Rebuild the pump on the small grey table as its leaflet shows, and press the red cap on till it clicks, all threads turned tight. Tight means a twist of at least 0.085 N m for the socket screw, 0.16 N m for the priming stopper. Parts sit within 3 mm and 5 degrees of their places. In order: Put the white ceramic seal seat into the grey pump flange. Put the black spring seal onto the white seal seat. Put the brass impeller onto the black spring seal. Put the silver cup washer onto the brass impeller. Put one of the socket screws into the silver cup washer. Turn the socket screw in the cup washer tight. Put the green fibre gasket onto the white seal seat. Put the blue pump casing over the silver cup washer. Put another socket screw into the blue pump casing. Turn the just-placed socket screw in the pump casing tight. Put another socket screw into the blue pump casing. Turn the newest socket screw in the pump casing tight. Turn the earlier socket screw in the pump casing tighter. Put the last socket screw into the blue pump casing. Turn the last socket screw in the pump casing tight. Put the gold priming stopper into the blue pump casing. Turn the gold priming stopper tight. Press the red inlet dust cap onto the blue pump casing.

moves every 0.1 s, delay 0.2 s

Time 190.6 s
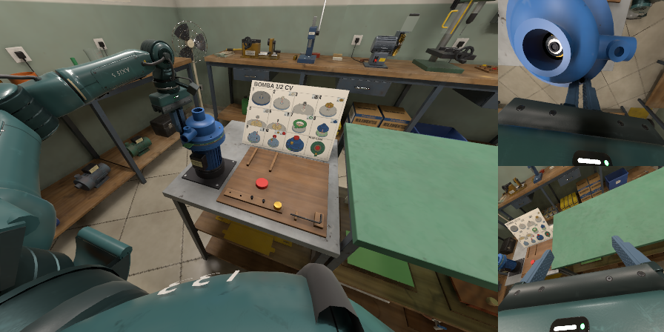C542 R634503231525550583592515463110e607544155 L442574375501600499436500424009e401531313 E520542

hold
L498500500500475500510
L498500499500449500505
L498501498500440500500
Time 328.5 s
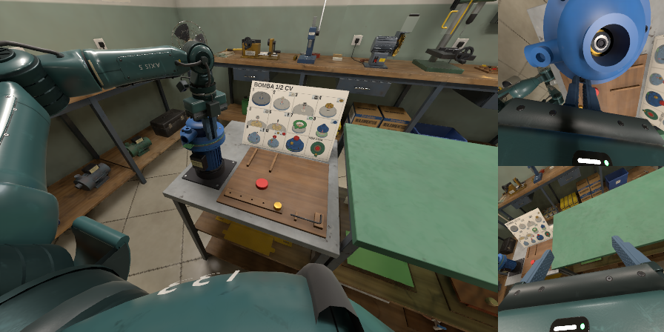C542 R635504231525550583592515463110e607544155 L470573363501600500586499550009e409521317 E520542

L497500499500551500510e498501499
L499500499500510500504
L502500500500465500500
L503500501500444500500
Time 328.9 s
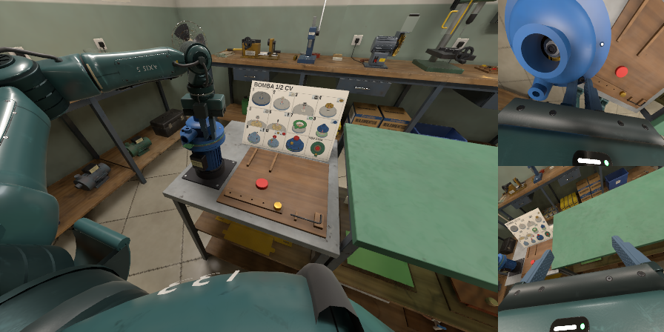C542 R634504231525550583592515463110e607544155 L469573362501600499600499495018e408522317 E520542

L503500502499440500500
L503500502499440500500e505493501
L503500503499442501500
L502499503500442501500
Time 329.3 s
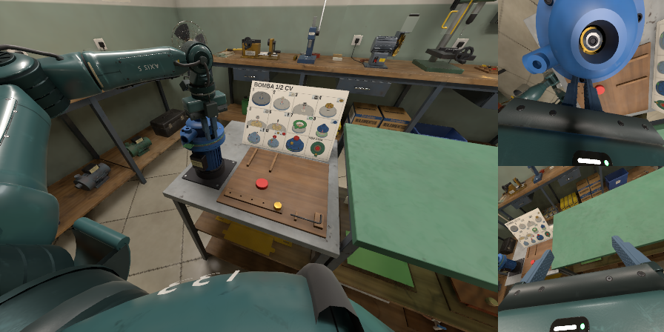C542 R634504231525550583592515463110e607544155 L471573363501600499568500574013e410520317 E520542

L501500503500449500487
L500501500500491500500
L499500498500535500500
L498500497500555500500e497503499
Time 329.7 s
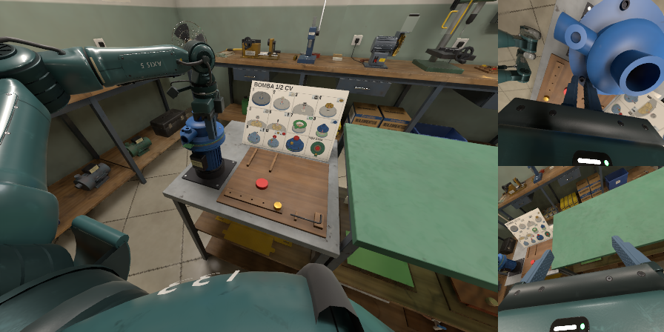C542 R635504231525550583592515463110e607544155 L471573364501600500511500599009e411519317 E520542

L498500497500559500500
L497500497500560499500
L497500498501559499500e496504499
L496500499501559500500
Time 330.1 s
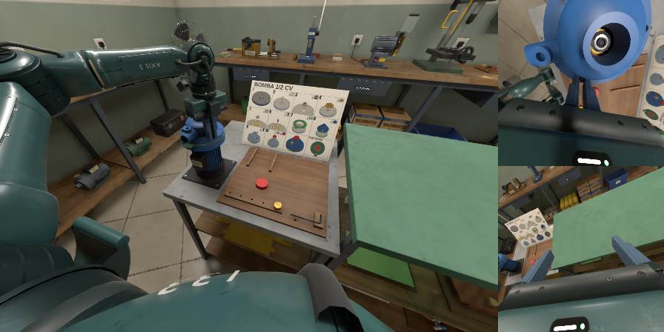C542 R634503231525550583592515463110e607544155 L470573363500600499580500560008e410520317 E520542

L497500500501551500510
L499500500500510500505
L502501500499465500500e502495500
L503501501499445500500
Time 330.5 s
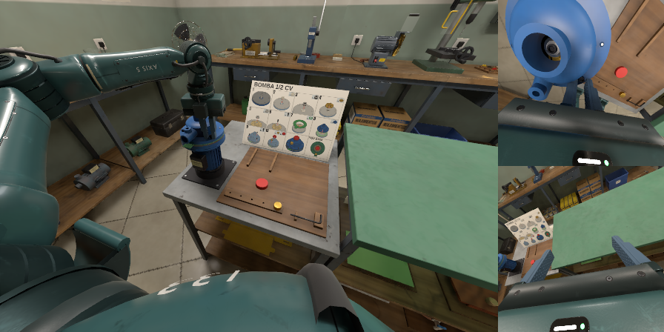C542 R634504231525550583592515463110e607544155 L469573363501600500600499496015e408522317 E520542

L504499501500441500500
L503500502500441501500
L503500503499441501500e505494501
L502500503499441500500
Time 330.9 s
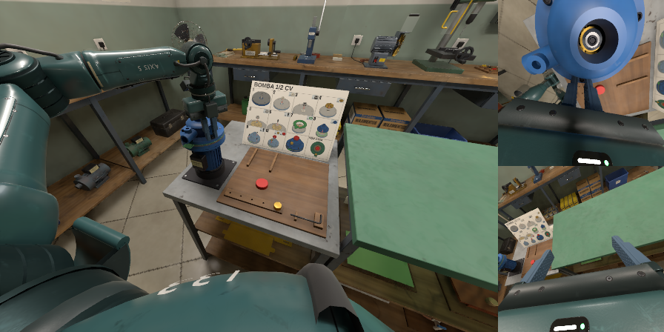C542 R635504231525550583592515463110e607544155 L470573363501600500576499565013e409521317 E520542

L501499503500449500486
L500500500500491500500
L499500498500535500500
L498500497500555500500e498501499
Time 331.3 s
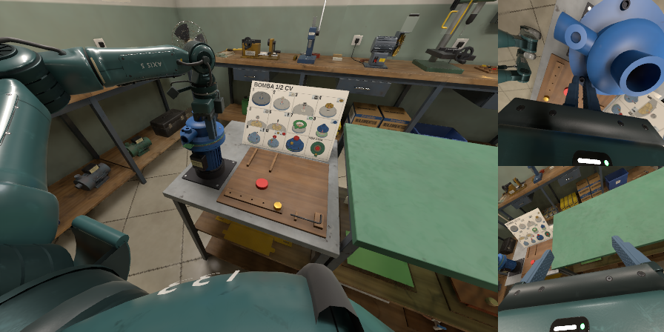C542 R634504231525550583592515463110e607544155 L471573364501600500517500598009e411519318 E520542

L498500497501559500500
L497500498501558499500
L497500498500559499500
L496500499500560500500
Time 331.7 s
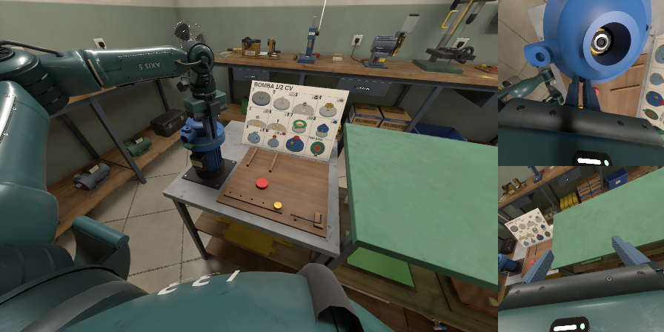C542 R634504231525550583592515463110e607544155 L470573363501600500586499551009e409520317 E520542

L497500500501552500510
L499500500501510500505e499498499
L502500500500464500500
L504500500499444500500
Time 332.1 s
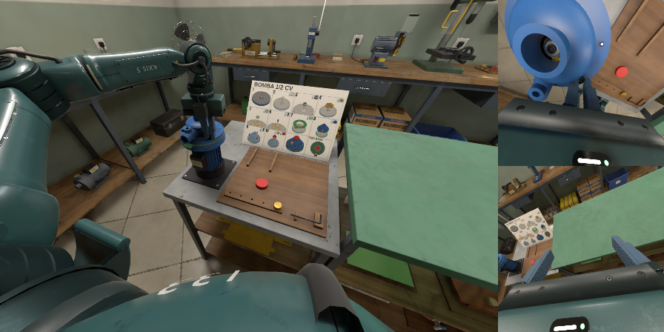C542 R635504231525550583592515463110e607544155 L469573363501600500600499495018e408522317 E520542

L503501501499441500500
L503500503499442501500e505494501
L503500503499442501500
L502499503500440500500
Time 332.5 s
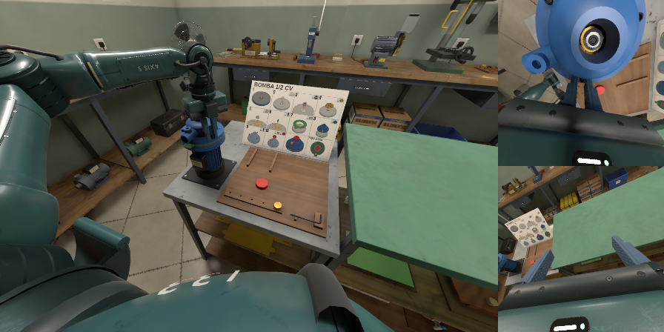C542 R634504231525550583592515463110e607544155 L471574363501600499568500573014e410520317 E520542

L500500503500448500486
L500500500500491500500
L500500498500536500500e499500499
L499500497500556500500
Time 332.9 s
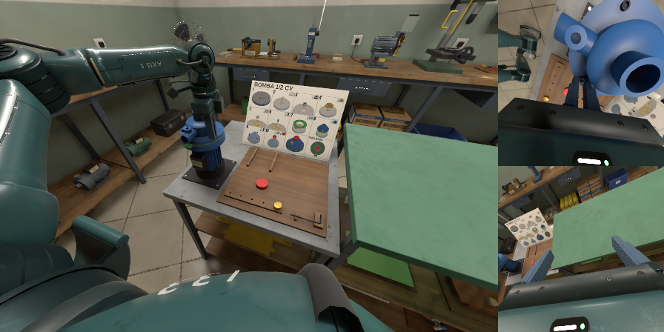C542 R635503231525550583592515463110e607544155 L471573364501600500516500599009e411519318 E520542

L498500497501560500500
L498500497501559499500
L497500498500558499500e496503499
L497500498500559500500
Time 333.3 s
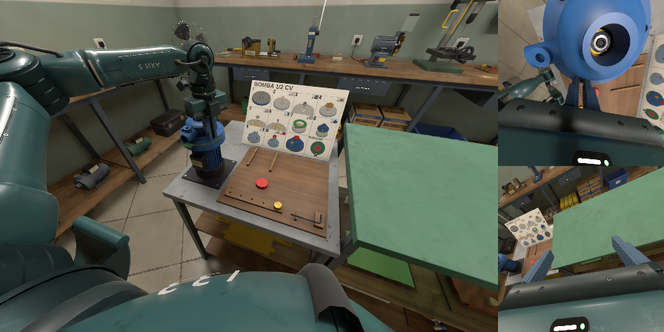C542 R634503231525550583592515463110e607544155 L470573363501600500586499551009e409521317 E520542

L497500499500551500510
L499500499500509500505
L502500500500464500500
L503500501500445500500e503494500
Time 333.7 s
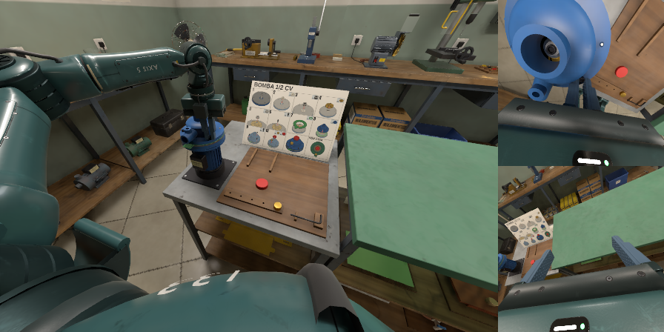C542 R635504231525550583592515463110e607544155 L469574363501600499599499490013e409522317 E520542

L503500501499441500500
L503500502499441500500
L503500503499441501500
L502500503499441501500e505493501
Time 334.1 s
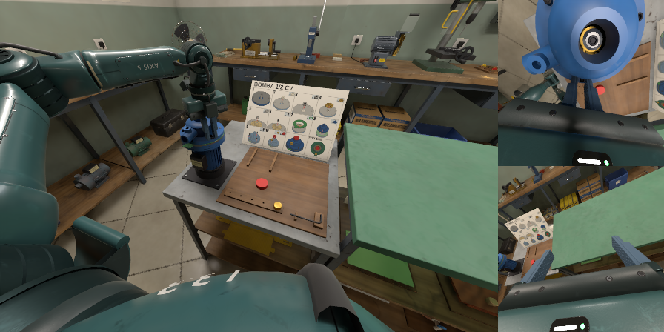C542 R634503231525550583592515463110e607544155 L470573363501600500576499565014e409520317 E520542

L501500503500449500486
L500500501500491500500
L499500498500535500500
L498500497501556500500
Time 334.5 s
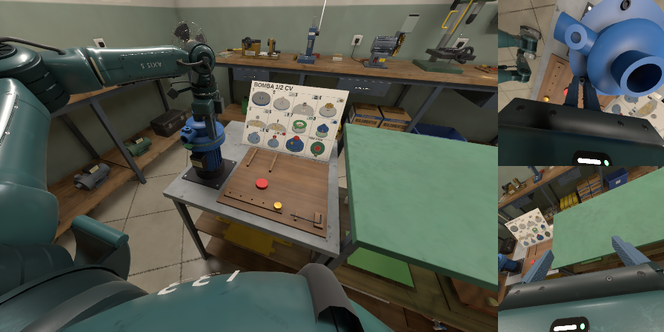C542 R635504231525550583592515463110e607544155 L471574364501600499517500599009e411519318 E520542

L498500497501559499500
L497500498500559499500e496502498
L497500498500559500500
L496500499501559500500
